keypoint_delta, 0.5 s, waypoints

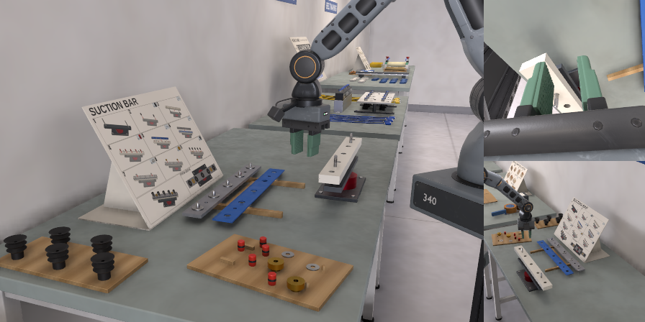R 145 256 1033, 1 100 0, -80 1 60, 30. Base. Camera 416, 0 27 96, 100 0 0

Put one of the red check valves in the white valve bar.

R399539357491501492506500509 B500500500
